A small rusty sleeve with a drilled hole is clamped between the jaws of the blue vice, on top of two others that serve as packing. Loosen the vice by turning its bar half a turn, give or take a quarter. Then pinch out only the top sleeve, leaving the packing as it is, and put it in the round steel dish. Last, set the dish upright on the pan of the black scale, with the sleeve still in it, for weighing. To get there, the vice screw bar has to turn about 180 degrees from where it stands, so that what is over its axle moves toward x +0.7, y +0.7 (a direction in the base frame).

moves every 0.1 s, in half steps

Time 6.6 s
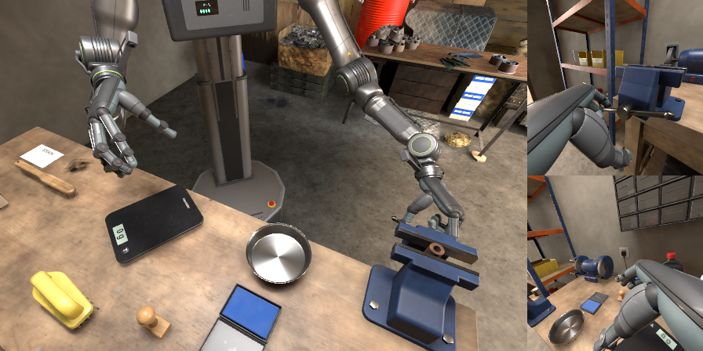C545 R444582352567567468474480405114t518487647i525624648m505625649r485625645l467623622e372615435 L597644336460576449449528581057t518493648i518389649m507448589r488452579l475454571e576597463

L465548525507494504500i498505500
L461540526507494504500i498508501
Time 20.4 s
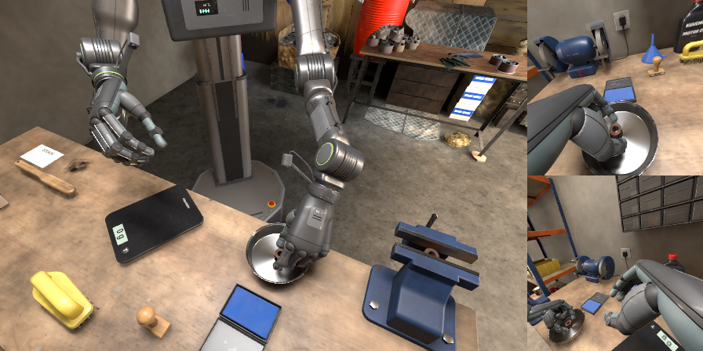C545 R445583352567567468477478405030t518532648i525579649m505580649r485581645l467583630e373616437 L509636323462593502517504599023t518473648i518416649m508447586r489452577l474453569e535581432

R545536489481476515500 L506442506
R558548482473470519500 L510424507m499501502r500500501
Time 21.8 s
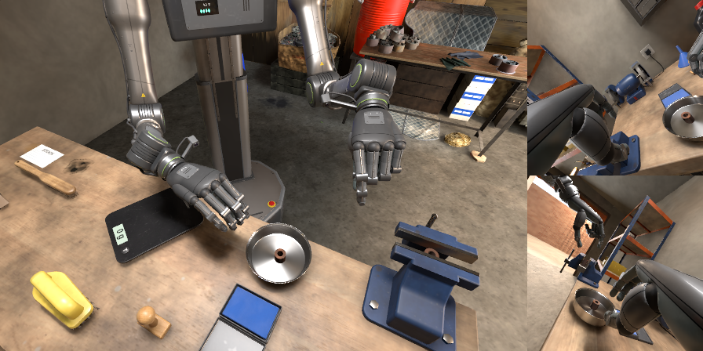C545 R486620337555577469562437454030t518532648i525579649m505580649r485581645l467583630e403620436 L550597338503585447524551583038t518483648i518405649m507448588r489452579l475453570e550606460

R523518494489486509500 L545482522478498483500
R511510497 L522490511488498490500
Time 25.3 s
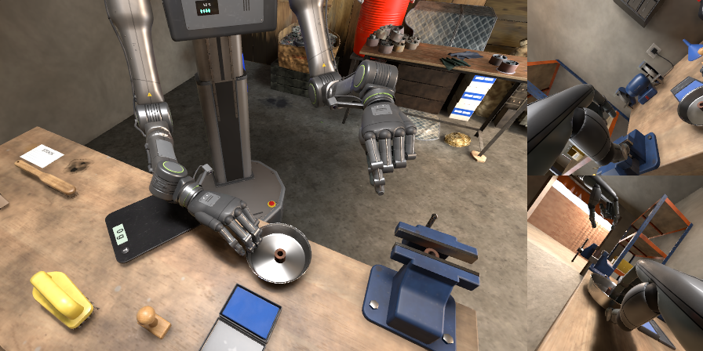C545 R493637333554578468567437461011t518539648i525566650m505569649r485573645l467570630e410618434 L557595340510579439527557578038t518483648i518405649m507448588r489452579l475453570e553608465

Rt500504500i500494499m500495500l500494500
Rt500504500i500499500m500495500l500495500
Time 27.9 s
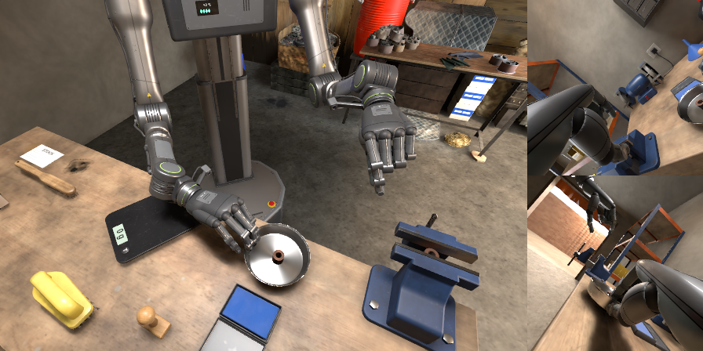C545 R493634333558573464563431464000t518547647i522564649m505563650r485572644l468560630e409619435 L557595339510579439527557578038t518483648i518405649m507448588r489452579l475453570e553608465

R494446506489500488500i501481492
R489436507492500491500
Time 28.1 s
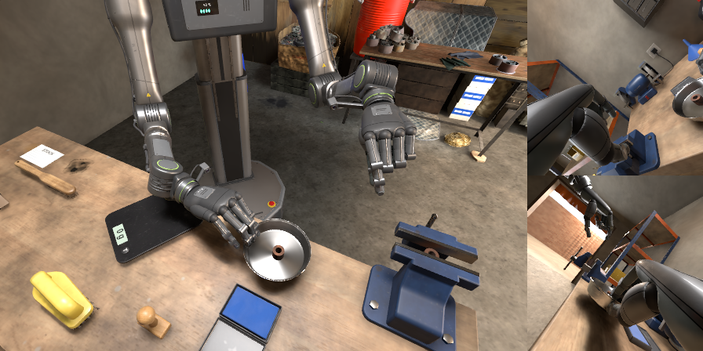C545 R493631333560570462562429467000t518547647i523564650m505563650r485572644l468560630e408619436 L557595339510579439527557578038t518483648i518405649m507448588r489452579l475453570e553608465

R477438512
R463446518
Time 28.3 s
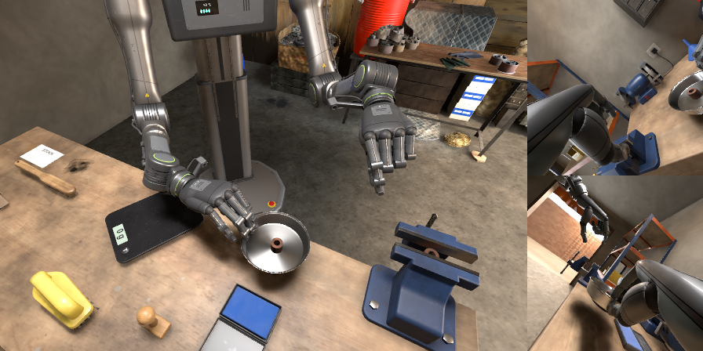C545 R491624334561569461561427467000t519546647i526563650m505563650r485572644l468560630e406620436 L557595339510579439527557578038t518483648i518405649m507448588r489452579l475453570e553608465

R442462524
R423476531
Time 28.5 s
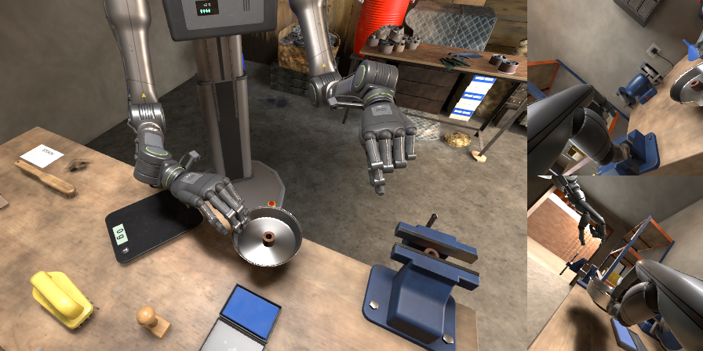C545 R485621336561569461561428467000t519546647i526563650m505563650r485572644l468560630e402620437 L557595339510579439527557578038t518483648i518405649m507448588r489452579l475453570e553608465

R407488536
R397496541
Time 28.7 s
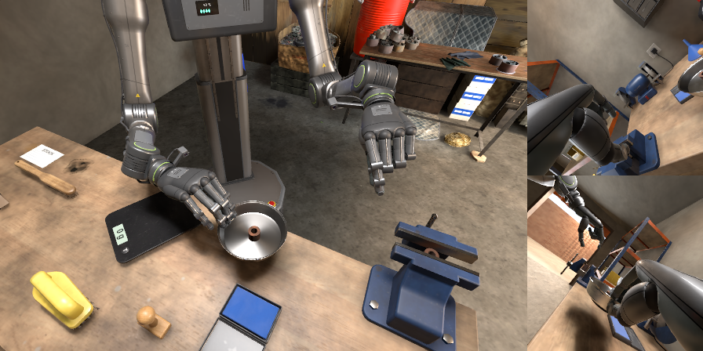C545 R479620338561569461561427467000t519546647i526563650m505563650r485572644l468560630e395621440 L557595339510579439527557578038t518483648i518405649m507448588r489452579l475453570e553608465

R394500545
R394500545
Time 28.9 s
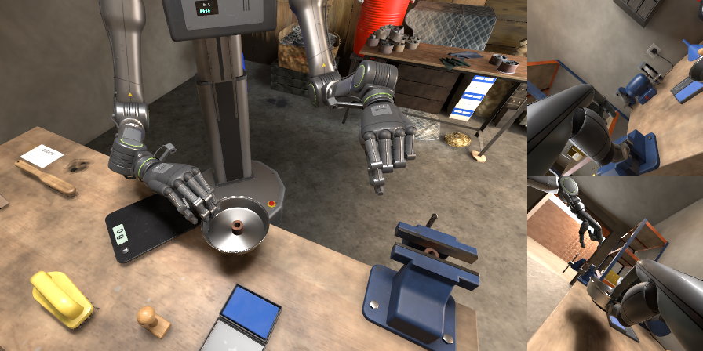C545 R467621343561569461560427467000t519546647i526563650m505563650r485572644l468560630e386622444 L557595339510579439527557578038t518483648i518405649m507448588r489452579l475453570e553608465

R393500542 L499498502
R393502542
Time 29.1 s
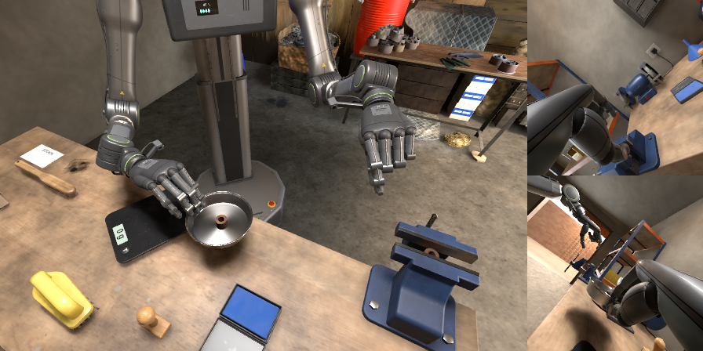C545 R458621347561569461561427467000t519546647i526563650m505563650r485572644l468560630e377622448 L557595339510579439527557578038t518483648i518405649m507448588r489452579l475453570e553608465

R393502542
R392502544
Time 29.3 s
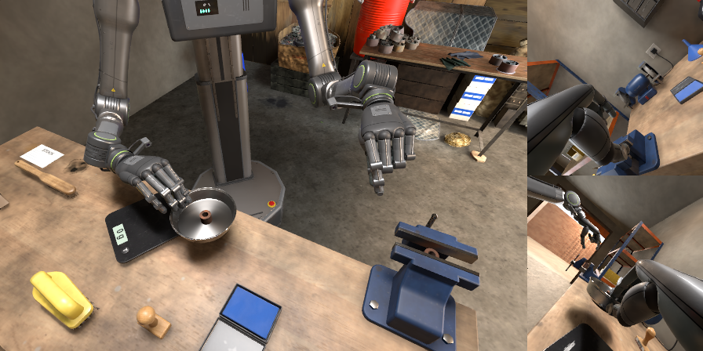C545 R448621351561569461560427467000t519546647i526563650m505563650r485572644l468560630e367620452 L556595339510579439527557578038t518483648i518405649m507448588r489452579l475453570e553608464

R392502544
R393500542
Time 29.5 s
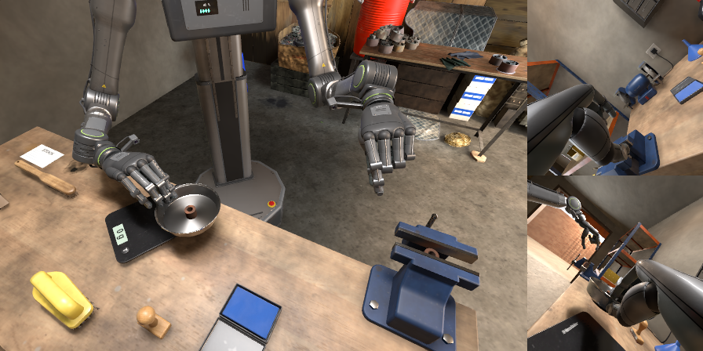C545 R441622354561569461560427467000t519546647i526563650m505563650r485572644l468560630e357617456 L556595339510579439527557578038t518483648i518405649m507448588r489452579l475453570e553608464

R397502541
R402500541
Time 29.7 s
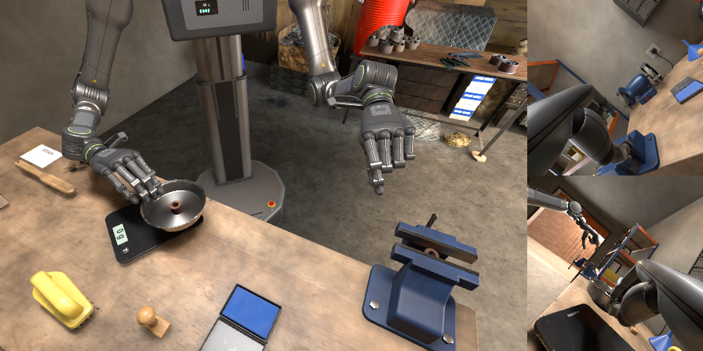C545 R429622358561569461560427467000t519546647i526563650m505563650r485572644l468560630e347613460 L556595339510579439527557578038t518483648i518405649m507448588r489452579l475453570e553608464

R413500536
R428500530
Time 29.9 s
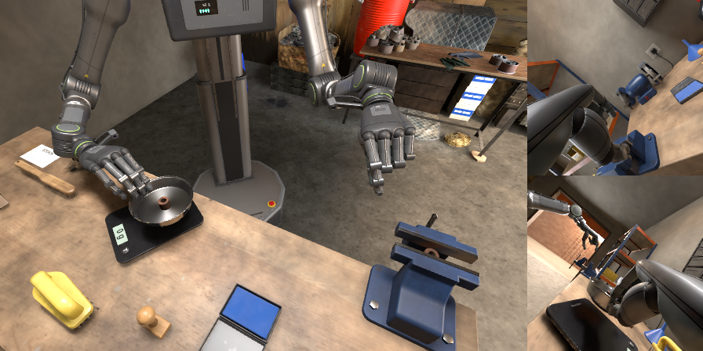C545 R423622361561569461560427467000t519546647i526563650m505563650r485572644l468560630e339609464 L556595339510579439527557578038t518483648i518405649m507448588r489452579l475453570e553608464

R449500522
R466500515
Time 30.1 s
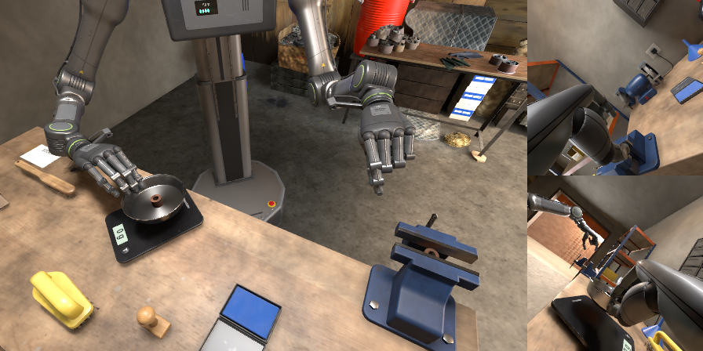C545 R417623363561569461560427467000t519546647i526563650m505563650r485572644l468560630e334606466 L556595339510579439527557578038t518483648i518405649m507448588r489452579l475453570e553608464

R482498509
hold
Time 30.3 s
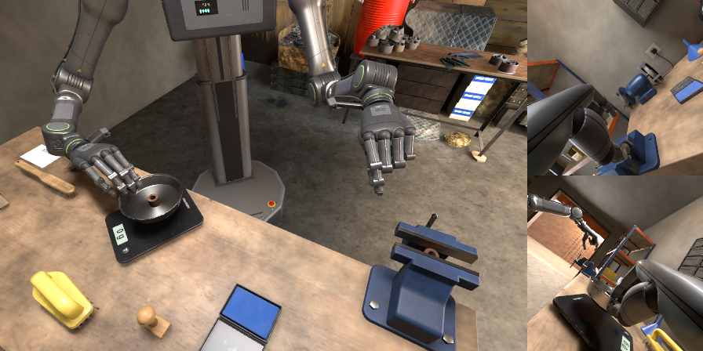C545 R416623364561569461560427467000t519546647i526563650m505563650r485572644l468560630e332605467 L556595339510579439527557578038t518483648i518405649m507448588r489452579l475453570e553608464

Rt501527488
hold
hold
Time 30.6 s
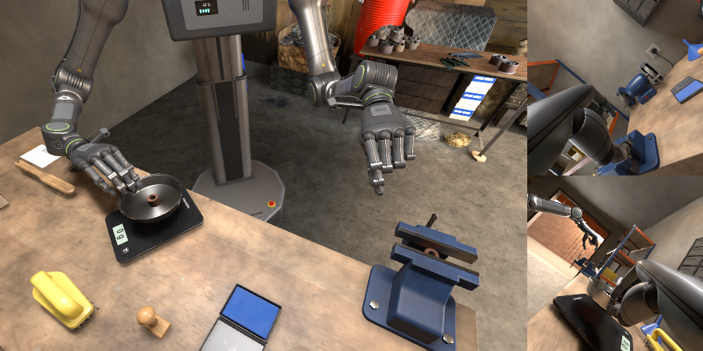C545 R416623364561569461560427467000t519546647i526563650m505563650r485572644l468560630e332604467 L556595339510579439527557578038t518483648i518405649m507448588r489452579l475453570e553608464

R501496503497500497500
hold
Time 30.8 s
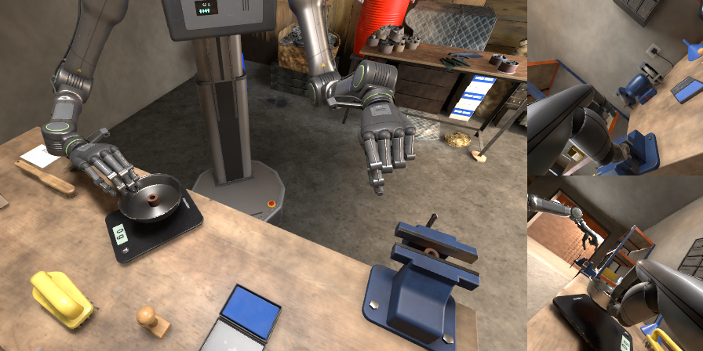C545 R416623363562568460560427468000t519546647i526563650m505563650r485572644l468560630e332604467 L556595339510579439527557578038t518483648i518405649m507448588r489452579l475453570e553608464

R501502503
R503508505
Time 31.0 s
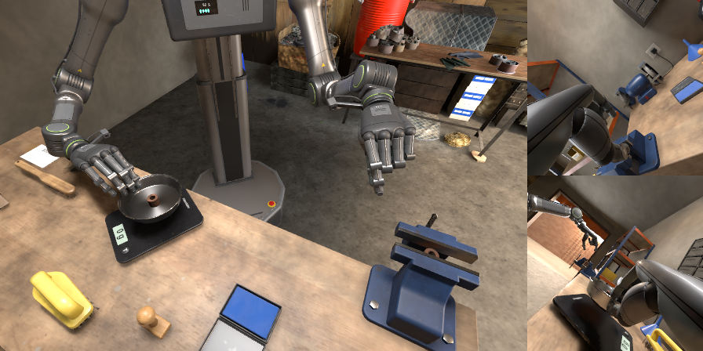C545 R416624363562568460560427468000t519546647i526563650m505563650r485572644l468560630e332605467 L556595339510579439527557578038t518483648i518405649m507448588r489452579l475453570e553608464

R503518505
R503526503
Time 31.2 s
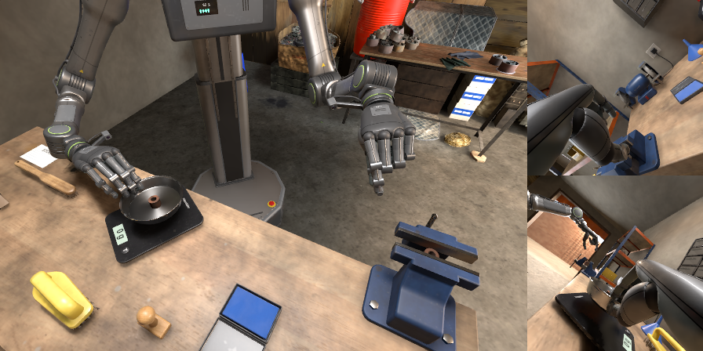C545 R416626364562568460560426468000t519546647i526563650m505563650r485572644l468560630e333606468 L556595339510579439527557578038t518483648i518405649m507448588r489452579l475453570e553608464

R503530503502500501500
R503528503501500503500
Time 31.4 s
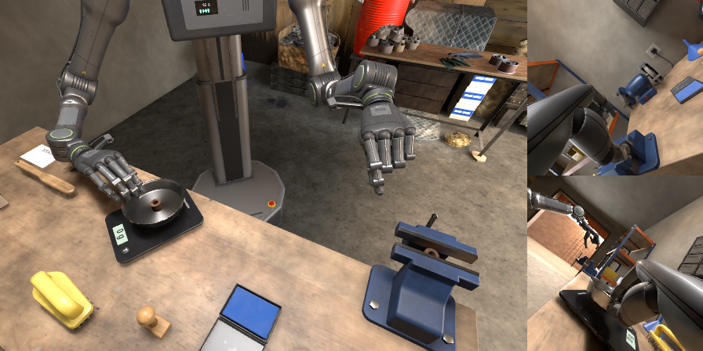C545 R416629364562568461560427467000t519546647i526563650m505563650r485572644l468560630e335607468 L556595339510579439527556578038t518483648i518405649m507448588r489452579l475453570e553608464

R503522503503500503500
R501516503505500504500
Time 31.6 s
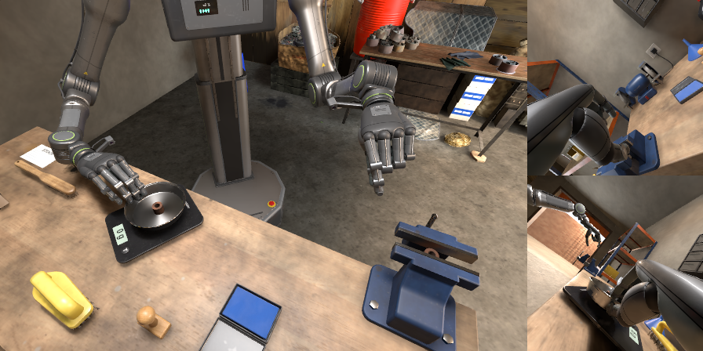C545 R416631364561570462561428466000t519546647i526563650m505563650r485572644l468560630e336608468 L556595339510579439527556578038t518483648i518405649m507448588r489452579l475453570e553608464

R501508503
R501504503503500503500t501521492i498486494m500492496
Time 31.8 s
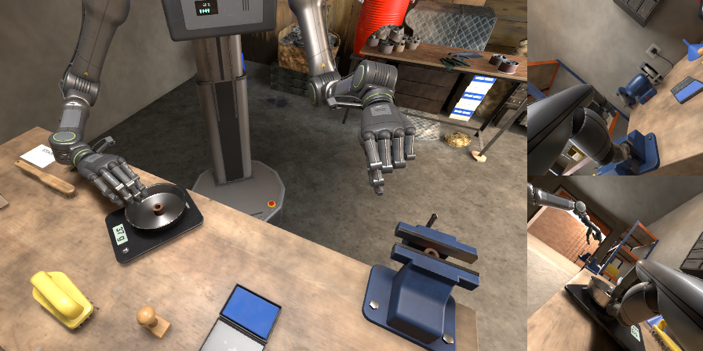C545 R416632364560571463562429465000t519546647i526563650m505563650r485572644l468560630e337608468 L556595339510579439527556578038t518483648i518405649m507448588r489452579l475453570e553608464

R501502503t500507498i499495498m500497499r500499500
R502500501t500499500i500501500m500501500r500501500
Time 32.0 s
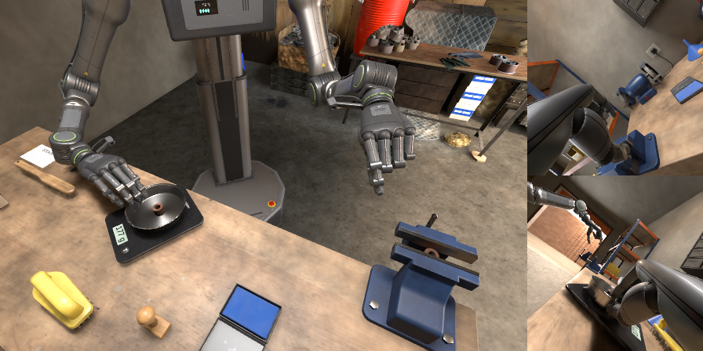C545 R416633364560571463562430465000t519546647i525563650m505563650r485572644l468560630e337608468 L556595339510579439527557578038t518483648i518405649m507448588r489452579l475453570e553608464

Rl500501500
R502498501i500501500m500501500r500502500l500502500
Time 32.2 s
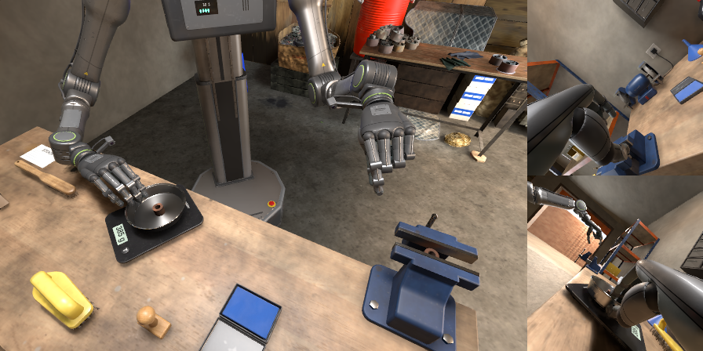C545 R416633364560571463562430465003t519544648i526565650m505564650r485573644l468561630e337608468 L556595339510579439527557578038t518483648i518405649m507448588r489452579l475453570e553608464

R501496503t500499500i500501500m500501500r500502500l500502500 L501498503
Rt500498500i500503500m500503500r500504500l500504500
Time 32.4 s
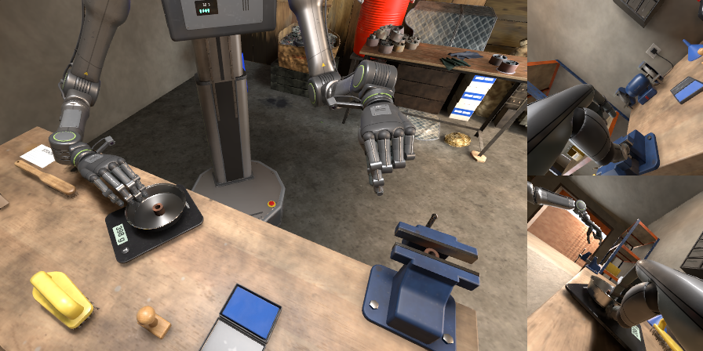C545 R416633364560571463562430465004t519543648i526566650m505565650r485574644l468562630e337608468 L556595339510579439527557578038t518483648i518405649m507448588r489452579l475453570e553608464

Rt499493500i500508500m500508500r500507500l499508500
Rt499489500i500510500m500510499r500510501l498513500
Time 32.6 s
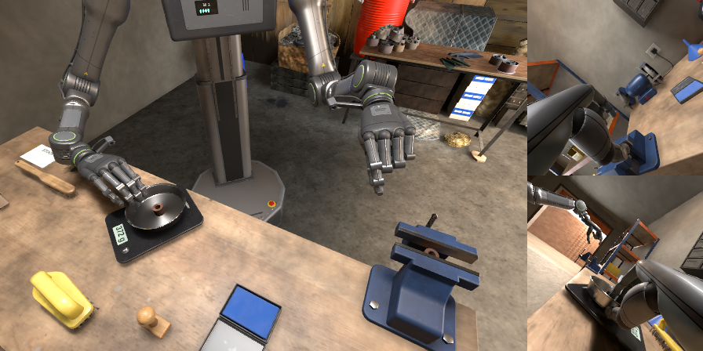C545 R416633364560571463562430465013t519539648i526571650m505570650r485579644l467567630e337608468 L556595339510579439527557578038t518483648i518405649m507448588r489452579l475453570e553608464

Ri500508499m500509499l501510500
R501498503t500496500l500508500
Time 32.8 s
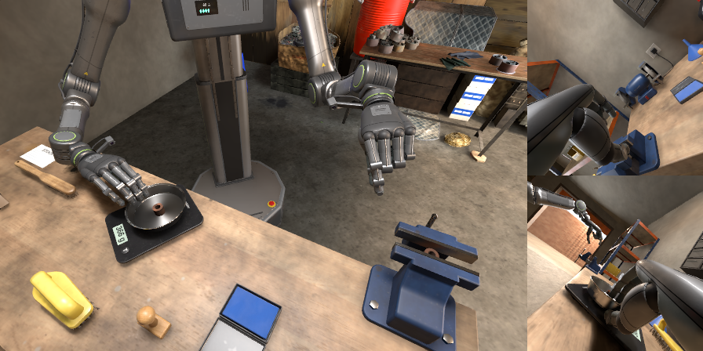C545 R416633364560571463562430465025t518533648i526576649m505576649r485584645l467575630e337608468 L556595339510579439527557578038t518483648i518405649m507448588r489452579l475453570e553608464

Rt500501500r500499500l501506500
Ri499501500l500504500
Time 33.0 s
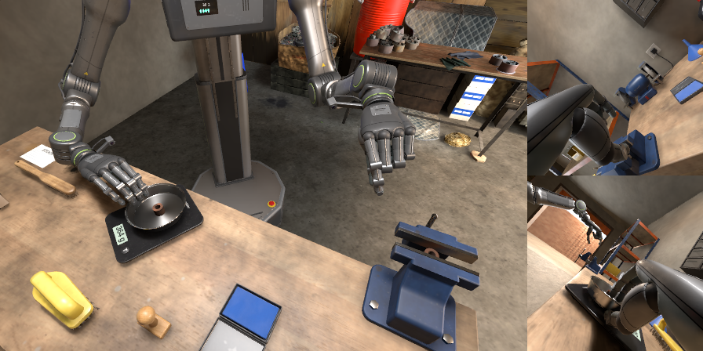C545 R416633364560571463562430465026t518533648i526576649m505577649r485584645l467578630e337608468 L556595339510579439527557578038t518483648i518405649m507448588r489452579l475453570e553608464

R503500503m499500500r500498500
Rr500498500
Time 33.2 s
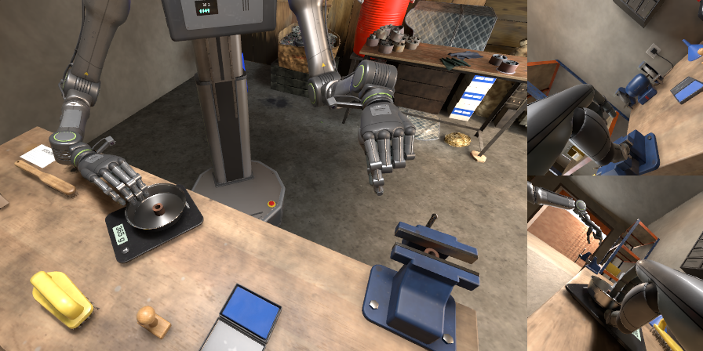C545 R416633364560571463562430465025t518535648i525577649m505577649r485583645l467580630e337608468 L556595339510579439527557578038t518483648i518405649m507448588r489452579l475453570e553608464

Rr500497500
Rr500497500
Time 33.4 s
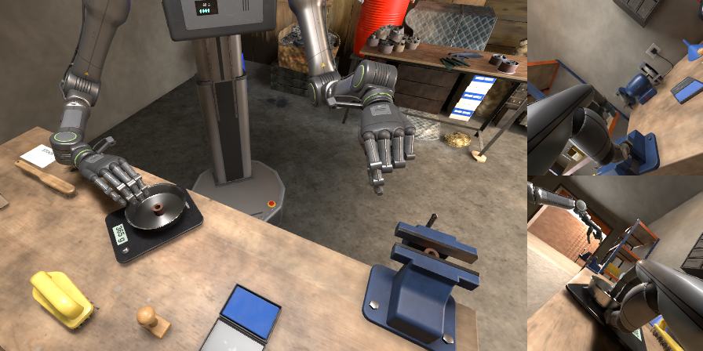C545 R416633364560571463562430465025t518535648i525577649m504577649r485580645l467580630e337609468 L556595339510579439527557578038t518483648i518405649m507448588r489452579l475453570e553608464

Rr500497500
Rr500497500
R501494504
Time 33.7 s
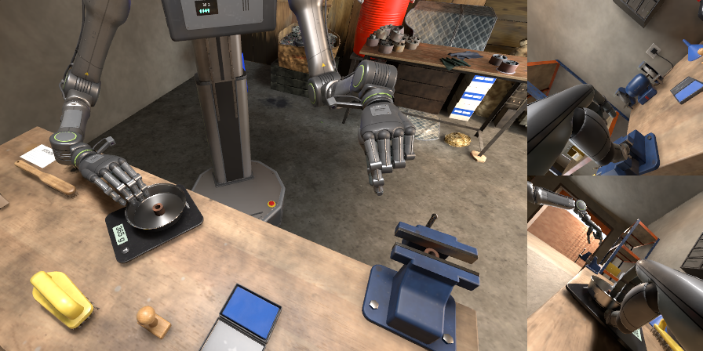C545 R416633364560571463562430465025t518535648i525577649m504577649r485578645l467580630e337609468 L556595339510579439527557578038t518483648i518405649m507448588r489452579l475453570e553608464

R499490504
R496484505
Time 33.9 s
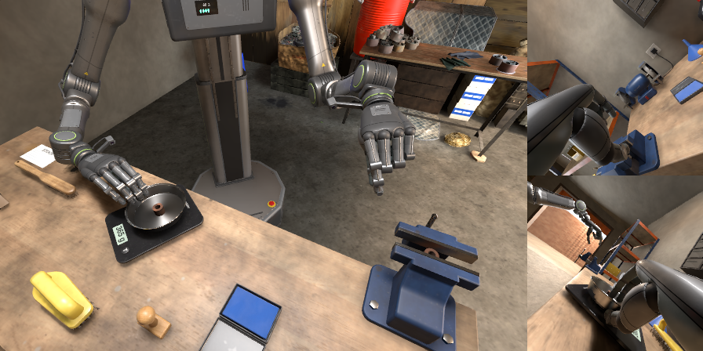C545 R416632364560571463562430465025t518535648i525577649m504577649r485577645l467580630e337608468 L556595339510579439527557578038t518483648i518405649m507448588r489452579l475453570e553608464

R494478506
R491466510
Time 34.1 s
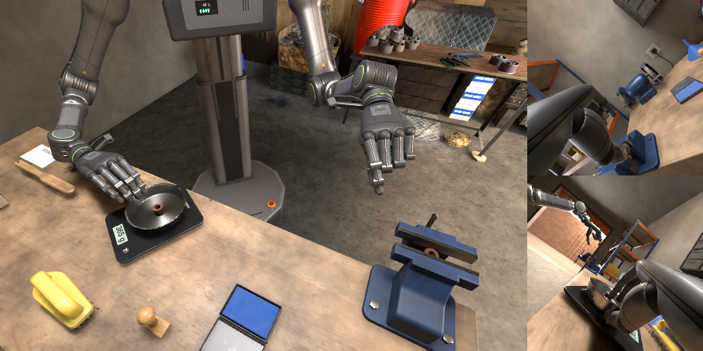C545 R416631364560571463562430465025t518535648i525577649m504577649r485577645l467580630e336607468 L556595339510579439527557578038t518483648i518405649m507448588r489452579l475453570e553608464

R488454511501500503500
R486438512503500505500t500495500i500505500m500504500r500505500l500505500
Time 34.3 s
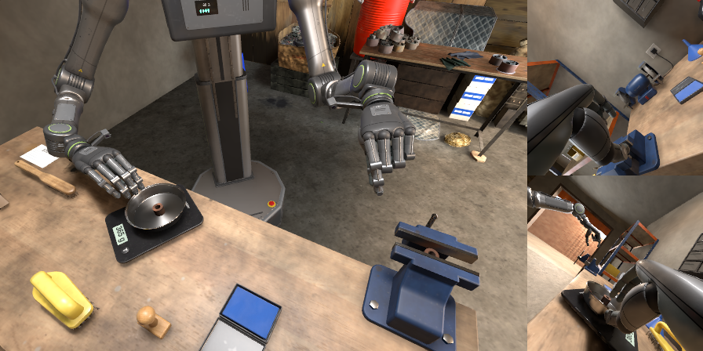C545 R414626365559572464563431464025t518534648i525577649m504577649r485577645l467580630e333605468 L556595339510579439527557578038t518483648i518405649m507448588r489452579l475453570e553608464

R486426512502500507500t500492500i500508500m500508500r500508500l500508500
R486414512504500508500t500489500i500510500m500511500r500511500l500511500
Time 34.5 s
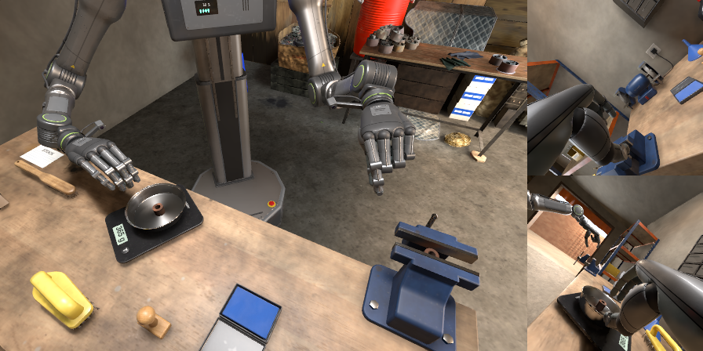C545 R413620366557574464564433464037t518529648i525583649m504583649r485583645l467586630e328600467 L556595339510579439527557578038t518483648i518405649m507448588r489452579l475453570e553608464

R486404512506500508500t500489500i500511500m500511500r500511500l500511500
R486404512506500508500t500490500i500510500m500510500r500510500l500510500
